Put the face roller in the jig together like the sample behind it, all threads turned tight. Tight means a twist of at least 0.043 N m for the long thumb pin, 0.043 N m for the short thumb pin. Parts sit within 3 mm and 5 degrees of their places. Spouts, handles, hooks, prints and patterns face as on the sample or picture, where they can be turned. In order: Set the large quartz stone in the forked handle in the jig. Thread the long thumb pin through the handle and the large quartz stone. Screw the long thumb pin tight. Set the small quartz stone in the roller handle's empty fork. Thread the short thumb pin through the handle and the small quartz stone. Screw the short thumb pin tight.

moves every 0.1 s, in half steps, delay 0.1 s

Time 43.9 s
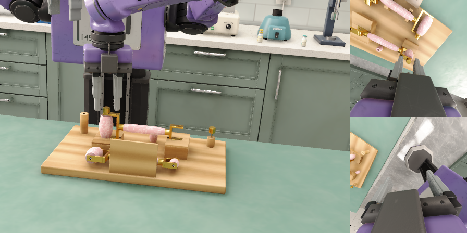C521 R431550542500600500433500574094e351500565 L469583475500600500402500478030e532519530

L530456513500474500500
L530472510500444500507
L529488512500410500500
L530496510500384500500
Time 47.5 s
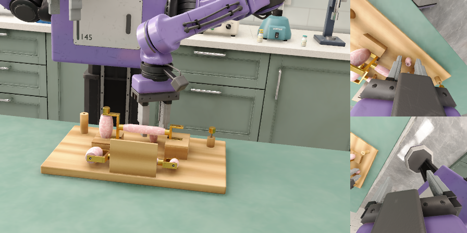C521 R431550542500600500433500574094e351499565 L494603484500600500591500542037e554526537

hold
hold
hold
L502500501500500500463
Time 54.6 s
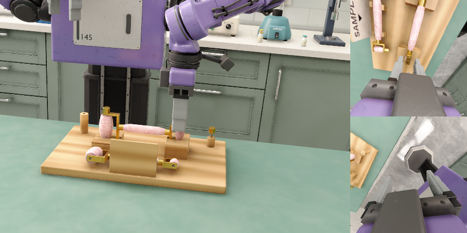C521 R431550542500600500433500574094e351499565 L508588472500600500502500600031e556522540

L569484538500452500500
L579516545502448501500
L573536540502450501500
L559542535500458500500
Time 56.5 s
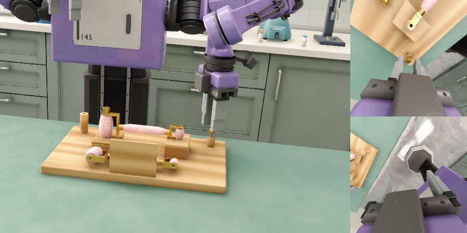C521 R431550542500600500433500574094e351499565 L526596482500600500458500591031e571528552

L500508500
hold
hold
L500500500500500500469
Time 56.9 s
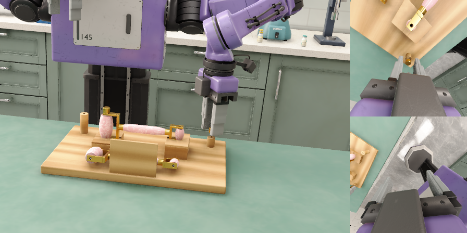C521 R431550542500600500433500574094e351499565 L526597482500600500459500591030e571528552

hold
hold
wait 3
L500486500
L500472500
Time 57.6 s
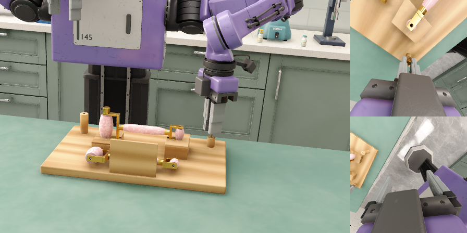C521 R431550542500600500433500574094e351499565 L526597482500600500458500591013e571528552

L500450500
L498436499
L486432492
L470436483
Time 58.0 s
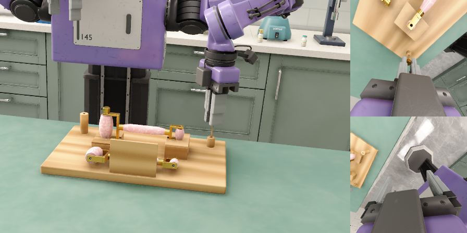C521 R431550542500600500433500574094e351499565 L526589482499600500459500591013e570525553

L444444468501500498500
L424452455
L418468453
L426484459
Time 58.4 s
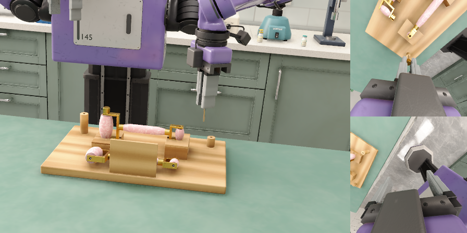C521 R432550542500600500433500574094e351499565 L517579476500600501459500591013e560520545

L447500470
L469508481
L487510490
hold
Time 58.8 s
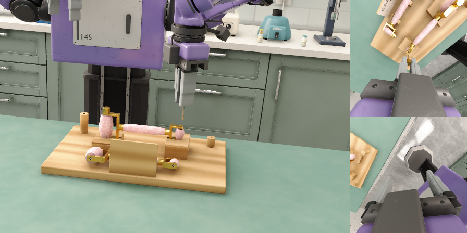C521 R431550542500600500433500574094e351499565 L508579471500600501459500591013e554519540

hold
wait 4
L500502500
L499506502
L499510502500490500500
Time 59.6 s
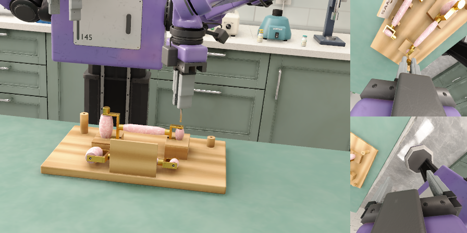C521 R431550542500600500433500574094e351499565 L508580471500600500459500591013e554520540

L500514500500474500500
L500514500500456500500
L500510500500444500500
L500504500500436500500
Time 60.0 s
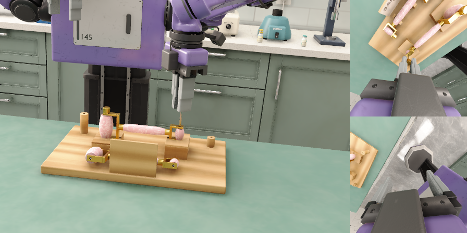C521 R431550542500600500433500574094e351499565 L508582471500600500444500583013e555521540

L500502500500434500500
L500502500500432500500
L500506500500432500500
L500508500500438500500
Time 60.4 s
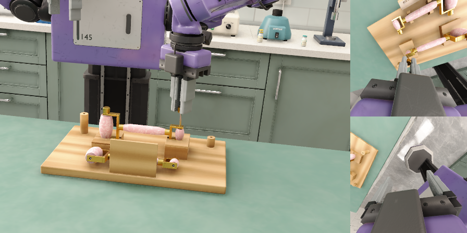C521 R431550542500600500433500574094e351499565 L508582471500600501417500555013e555521540

L499512502500458500500
L499512502
L499514502
L500514500500498500500
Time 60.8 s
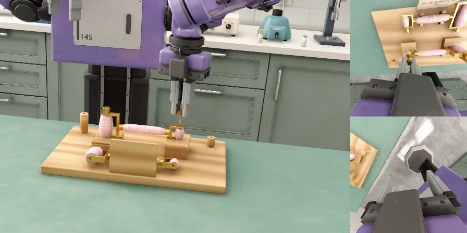C521 R431550542500600500433500574094e351499565 L508584471500600501406500534013e555522539

L500514500
L500514500
L500514500
L500514500
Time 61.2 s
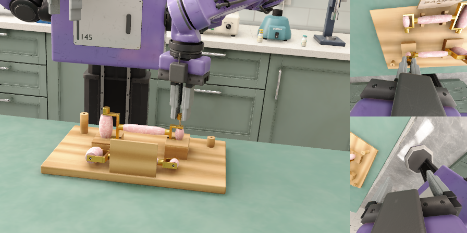C521 R431550542500600500433500574094e351499565 L508587471500600501406500534013e555523539

L500514500
L500514500
L500514500
L500512500
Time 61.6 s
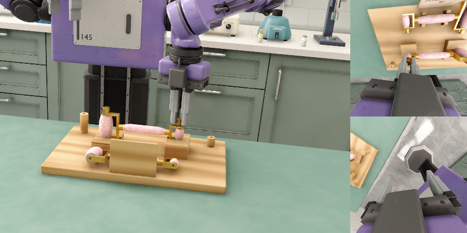C521 R431550542500600500433500574094e351499565 L508589471500600501406500534013e556525539

hold
L500500500
hold
hold
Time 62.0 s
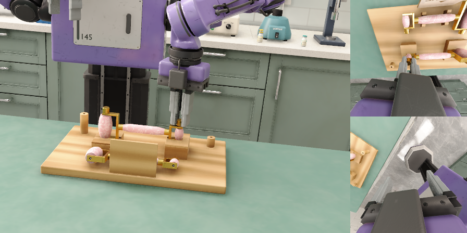C521 R431550542500600500433500574094e351499565 L508590471500600500406500534013e556525539

hold
hold
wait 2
Le507512500
Le512530497
